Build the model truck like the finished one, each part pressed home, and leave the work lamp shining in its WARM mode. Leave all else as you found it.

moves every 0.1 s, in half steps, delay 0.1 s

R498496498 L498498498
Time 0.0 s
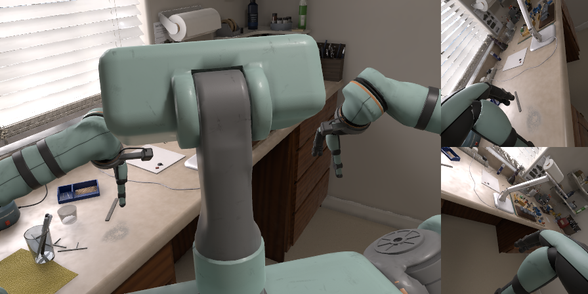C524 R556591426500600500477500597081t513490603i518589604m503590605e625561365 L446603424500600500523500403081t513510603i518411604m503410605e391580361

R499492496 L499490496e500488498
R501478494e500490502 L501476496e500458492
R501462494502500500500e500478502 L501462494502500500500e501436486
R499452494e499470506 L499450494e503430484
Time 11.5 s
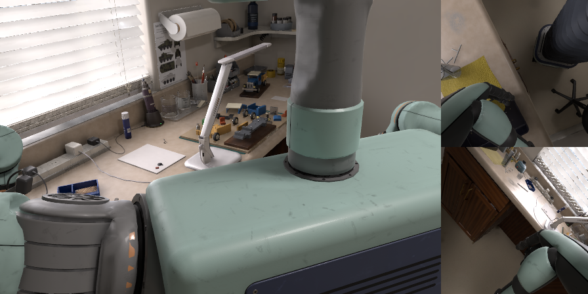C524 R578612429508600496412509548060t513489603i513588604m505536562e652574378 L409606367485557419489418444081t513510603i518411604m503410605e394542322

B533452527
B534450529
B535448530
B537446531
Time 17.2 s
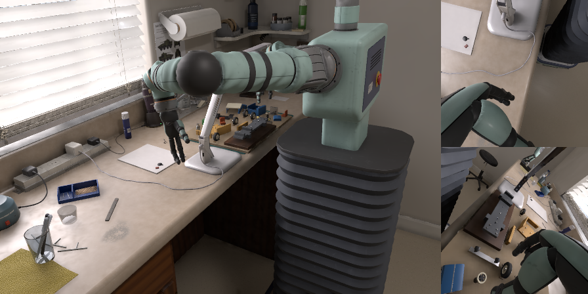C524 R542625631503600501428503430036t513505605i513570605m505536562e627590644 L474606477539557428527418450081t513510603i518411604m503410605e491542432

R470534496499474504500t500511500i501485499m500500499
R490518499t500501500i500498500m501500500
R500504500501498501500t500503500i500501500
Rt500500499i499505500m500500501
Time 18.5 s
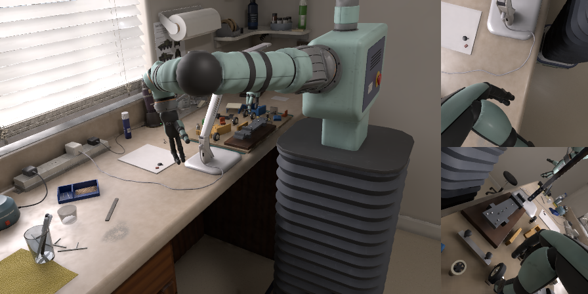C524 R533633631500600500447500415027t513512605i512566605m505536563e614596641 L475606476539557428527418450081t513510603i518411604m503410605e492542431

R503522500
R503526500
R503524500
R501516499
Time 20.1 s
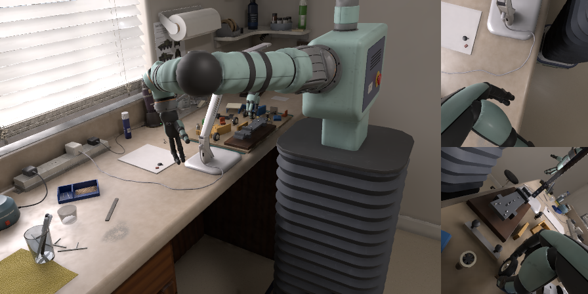C524 R533640631500600500447500415018t513518604i513560605m505536561e614599639 L475606476539557428527418450081t513510603i518411604m503410605e492542432

R501482499i501490498m500500497
R503468497497500500500
R504454484496498501500t501510498m500500497
R508444469494498506500
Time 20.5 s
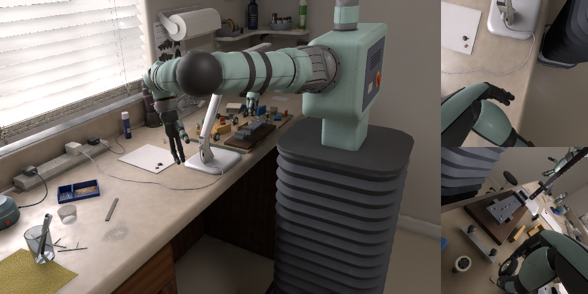C524 R533636631500600499447499415017t513519604i513560605m505536558e614597640 L474606477539557428527418450081t513510603i518411604m503410605e492542432

R523446447490498510500
R538456429488500513500m500500498
R549470420489502512500e559518482
R556486415492504509500e562524476
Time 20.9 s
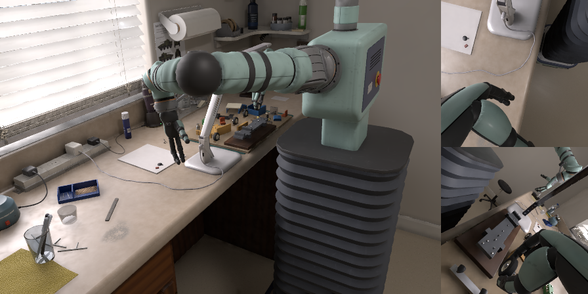C524 R538625618492599493448490415017t513519604i513560605m505537555e621596641 L474606476539557428527418450081t513510603i518411604m503410605e492542431

R551502416499504501500m500501498e546520478
R539514419506502494500
R520528430510500487500
R503540450510498484500
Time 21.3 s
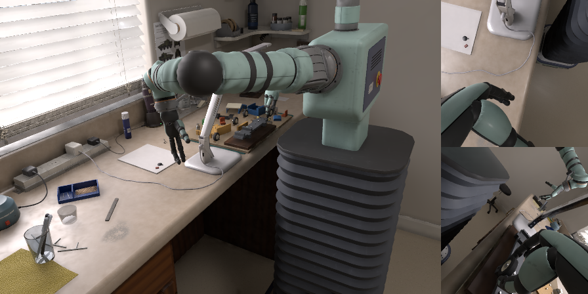C524 R548627600493600495446492417018t513519604i513560605m505537553e631600637 L475606476539557428527418450081t513510603i518411604m503410605e491542432

R497540475508496489500
R500534492
R504518498501500499500
hold
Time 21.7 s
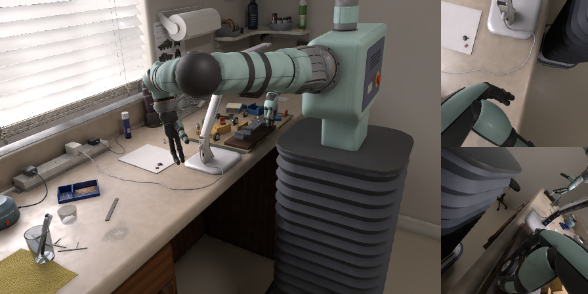C524 R547636595500600500447500415018t513519604i513560605m505538553e627603635 L474606476539557428527418450081t513510603i518411604m503410605e491542432

hold
hold
R497502503
R493504504501502501500
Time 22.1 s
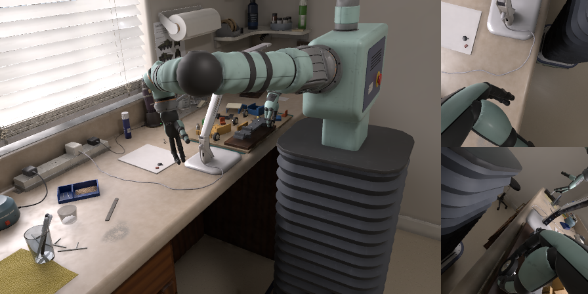C524 R548636595500600500446500416018t513519604i513560605m505538553e627603635 L475606476539557428527418450081t513510603i518411604m503410605e491542432

R494502503
R496498504
R496498504
R496498504
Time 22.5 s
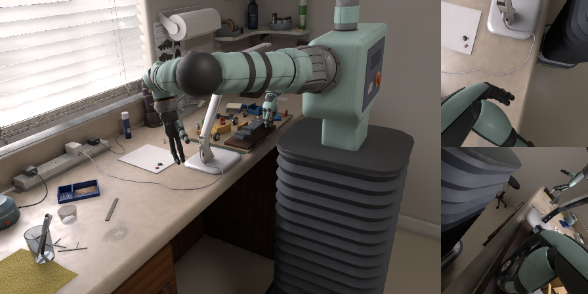C524 R546637596500600501446500416018t513519604i513560605m505538553e626604635 L475606476539557428527418450081t513510603i518411604m503410605e491542432

R494496503
R494496503
hold
R501498501
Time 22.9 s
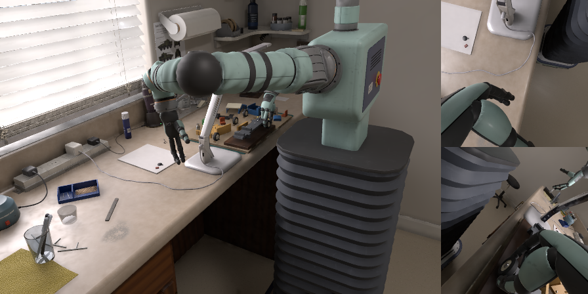C524 R545637597500600501446500416018t513519604i513560605m505538553e625604635 L474606476539557428527418450081t513510603i518411604m503410605e491542432

hold
hold
R511494494499498501500e507504496
R518490490499496501500e511502497
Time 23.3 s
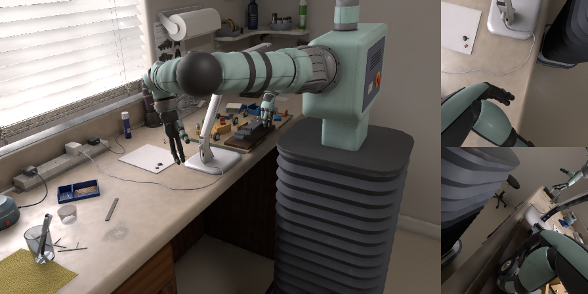C524 R545637597499600500446500416018t513519604i513560605m505538553e626604635 L474606476539557428527418450081t513510603i518411604m503410605e491542432

hold
hold
R503498500
hold
hold
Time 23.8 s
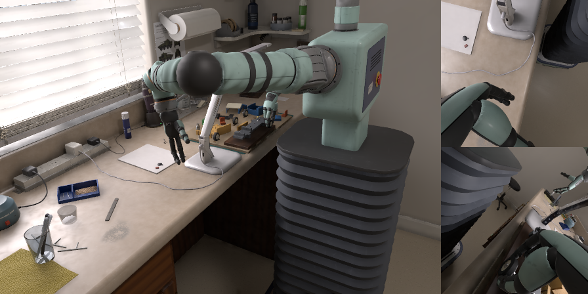C524 R547636596499600500447500415018t513519604i513560605m505538553e626604635 L474606476539557428527418450081t513510603i518411604m503410605e491542432

R501502501501498501500
R499506501
R497504503
R496498504
R493496504
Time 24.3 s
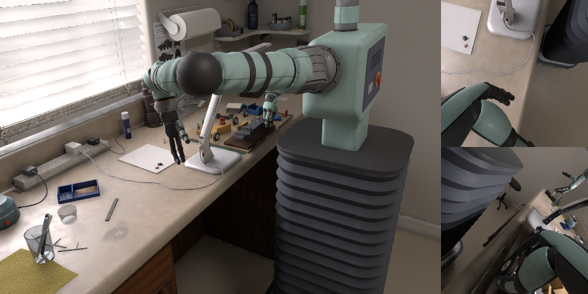C524 R546637596498600501448500415018t513519604i513560605m505538553e626604634 L475606476539557428527418450081t513510603i518411604m503410605e491542432

R494498503
R496498504
R496498504
hold
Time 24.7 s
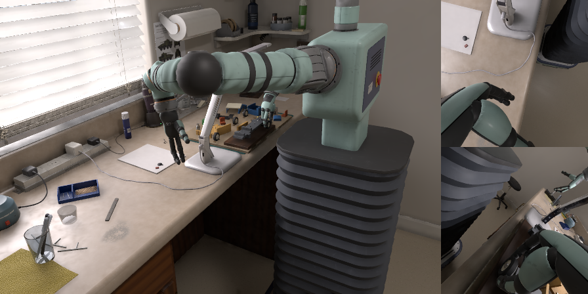C524 R544637597498600501448500415018t513519604i513560605m505538553e624604635 L474606476539557428527418450081t513510603i518411604m503410605e491542432

hold
hold
Rt500505499i500495499
Rt500501500i500499500
Rt500499500i500501500
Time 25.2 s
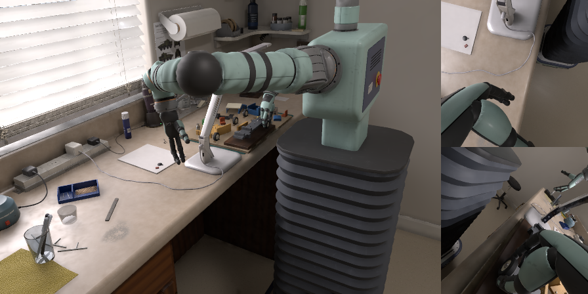C524 R544637598498600501448500415018t513518604i512560605m505538553e624604635 L475606476539557428527418450081t513510603i518411604m503410605e491542432

Rt500498500i500502500
Rt500498500i500502500
Rt500497500i500503500
Rt500497500m500500501
Rm500499505
Rm500500505
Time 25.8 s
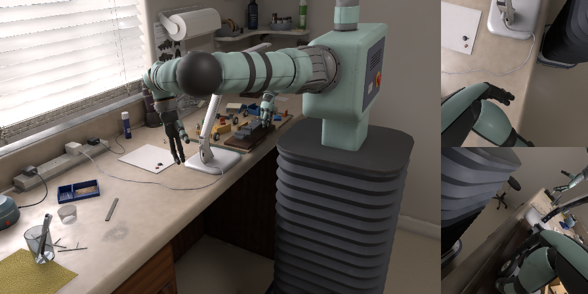C524 R544637598498600501448500415024t513514605i512564605m505537553e624604635 L474606476539557428527418450081t513510603i518411604m503410605e491542432

Rm500500505
R503488500500502500500i500501500m500500505
R503472500500504500500
R496462501497514500500t500497500i500504500m500500503
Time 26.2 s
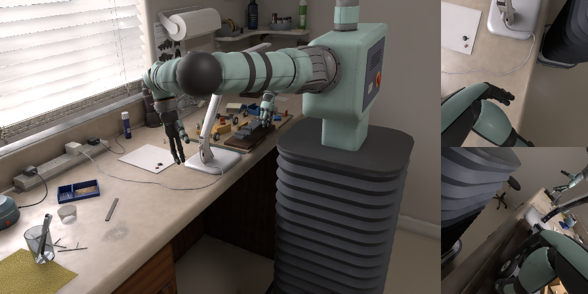C524 R544636598499600501447500415025t513514605i512565605m505537559e624604635 L474606476539557428527418450081t513510603i518411604m503410605e491542432

R487460504494532500500e500494503
R482468507493550499500t500497500e507504496
R476476510490562499500e508510491
R475484512489566500500e510516487
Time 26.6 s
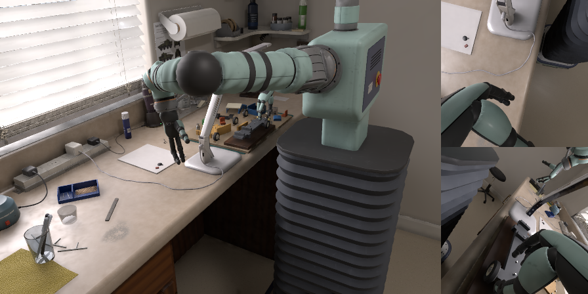C524 R541629598499600498429498430029t513511605i512568605m505537562e625602636 L474606476539557428527418450081t513510603i518411604m503410605e491542432

R476488513490566502500e508522480
R479490513492568503500e505528474
R479492513492568503500e498532470
R479496513492568503500e491538466
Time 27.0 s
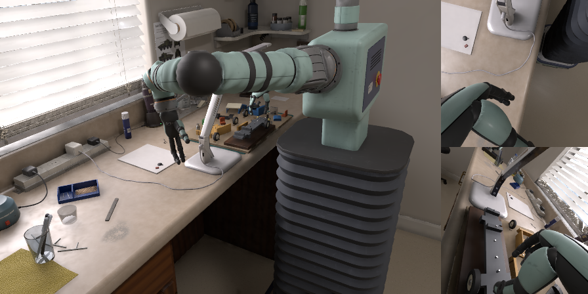C524 R535626602495599490402493481030t513510605i512569605m505537562e626608631 L475606476539557428527418450081t513510603i518411604m503410605e491542432

R479498513492568503500e485540461
R480498515492568503500e478542454
R480500515493568504500e471544447
R480502515493568504500e463546440
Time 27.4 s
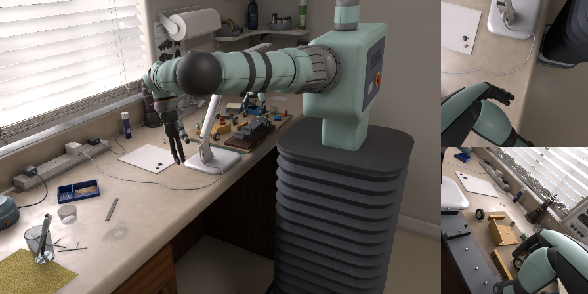C524 R529626605487598488406491532030t513510605i512569605m505537562e621617621 L474606476539557428527418450081t513510603i518411604m503410605e491542432

R482502513493566504500e456546433
R482502513494568506500e452542426
R482502513494568506500
R483504514494566506500
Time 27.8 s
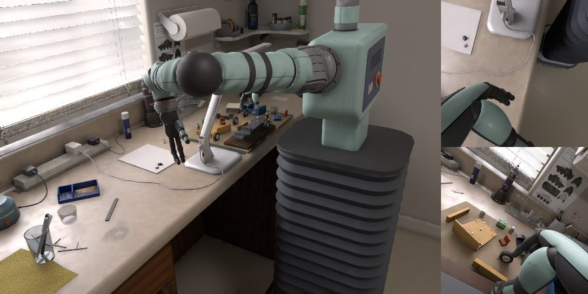C524 R525627608478597490430491571030t513510605i512569605m505537562e614625610 L474606476539557428527418450081t513510603i518411604m503410605e491542432

R483506514496568504500e445516433
R482506513496568504500e442506445
R482506513496568507500e442502439
R483506514497568509500e441498432
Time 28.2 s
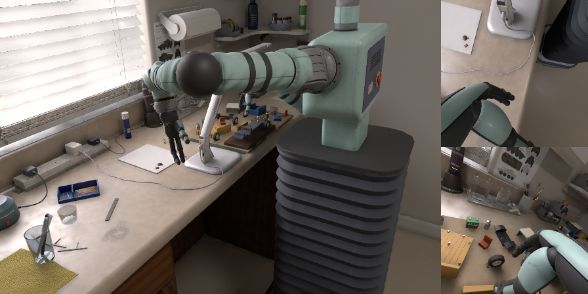C524 R520628612470595501482494598030t513510605i512569605m505537562e599629591 L474606476539557428527418450081t513510603i518411604m503410605e491542432

R483508514496568507500e439492442
R483510514496566507500e440484462
R483508514497564509500e443480476
R488510513499552507500e454482487
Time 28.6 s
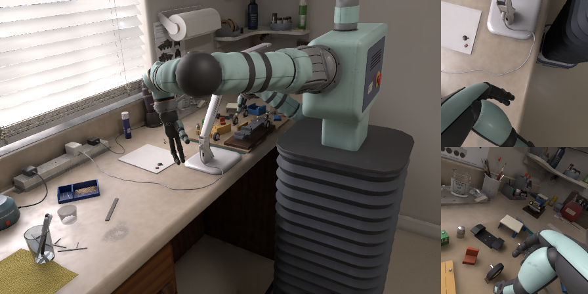C524 R516630616468594512527497596030t513510605i512569605m505537562e589627582 L474606476539557428527418450081t513510603i518411604m503410605e491542432

R493514507500534506500e473490496
R499510504499518504500e489494500
R501502501e496498502
R503498500
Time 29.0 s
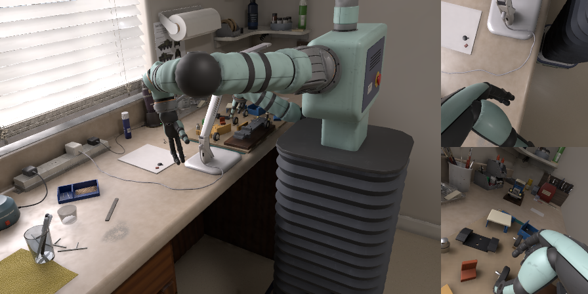C524 R514633618469593520554500584030t513510605i512569605m505537562e582624581 L474606476539557428527418450081t513510603i518411604m503410605e492542432

hold
hold
R503510500
R503520500e507502513
